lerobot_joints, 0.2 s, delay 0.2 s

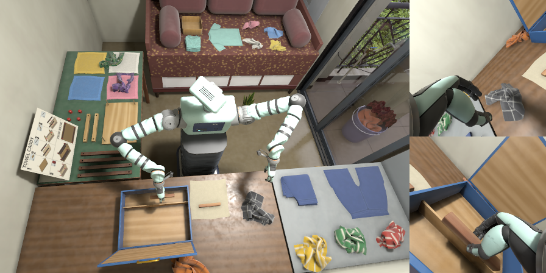R joints 40 84 -53 128 56 -67 89, 442 -302 140, 2 0 -100, 100 -1 2, 15, tips 12 25 105, 17 51 106, 3 53 105. L joints 3 129 7 130 102 -49 71, 414 312 333, 0 0 -100, -100 0 0, 36, tips 13 -15 105, 18 -64 105, 4 -64 105. Torso joints 260. Base. Camera 760 -206 1580, -44 13 -89, 10 99 9
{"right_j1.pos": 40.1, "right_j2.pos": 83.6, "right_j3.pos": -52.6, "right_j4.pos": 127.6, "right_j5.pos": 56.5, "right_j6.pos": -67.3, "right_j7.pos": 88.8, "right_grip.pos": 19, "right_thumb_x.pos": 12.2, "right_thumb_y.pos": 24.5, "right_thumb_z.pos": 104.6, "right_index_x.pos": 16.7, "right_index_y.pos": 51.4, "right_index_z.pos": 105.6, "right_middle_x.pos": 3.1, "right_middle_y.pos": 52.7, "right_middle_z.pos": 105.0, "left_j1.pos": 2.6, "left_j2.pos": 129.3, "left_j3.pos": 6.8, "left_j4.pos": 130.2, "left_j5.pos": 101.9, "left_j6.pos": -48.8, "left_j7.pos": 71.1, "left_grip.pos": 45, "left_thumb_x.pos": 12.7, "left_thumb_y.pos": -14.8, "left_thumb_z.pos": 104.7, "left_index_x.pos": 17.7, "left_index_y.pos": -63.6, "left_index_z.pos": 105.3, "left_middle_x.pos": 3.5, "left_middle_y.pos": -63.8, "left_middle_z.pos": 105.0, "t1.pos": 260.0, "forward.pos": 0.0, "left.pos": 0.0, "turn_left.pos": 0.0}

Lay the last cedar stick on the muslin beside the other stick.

{"right_j1.pos": 45.6, "right_j2.pos": 66.9, "right_j3.pos": -55.3, "right_j4.pos": 128.2, "right_j5.pos": 52.8, "right_j6.pos": -86.9, "right_j7.pos": 101.1, "right_grip.pos": 1, "right_thumb_x.pos": 14.7, "right_thumb_y.pos": 43.0, "right_thumb_z.pos": 98.8, "right_index_x.pos": 16.6, "right_index_y.pos": 38.8, "right_index_z.pos": 101.0, "right_middle_x.pos": 3.4, "right_middle_y.pos": 48.1, "right_middle_z.pos": 103.3, "left_j1.pos": 2.5, "left_j2.pos": 129.3, "left_j3.pos": 6.8, "left_j4.pos": 130.2, "left_j5.pos": 101.8, "left_j6.pos": -48.7, "left_j7.pos": 71.1, "left_grip.pos": 46, "left_thumb_x.pos": 12.9, "left_thumb_y.pos": -14.6, "left_thumb_z.pos": 104.7, "left_index_x.pos": 17.6, "left_index_y.pos": -63.8, "left_index_z.pos": 105.4, "left_middle_x.pos": 3.5, "left_middle_y.pos": -64.2, "left_middle_z.pos": 105.5, "t1.pos": 260.4, "forward.pos": 0.0, "left.pos": 0.1, "turn_left.pos": 0.0}
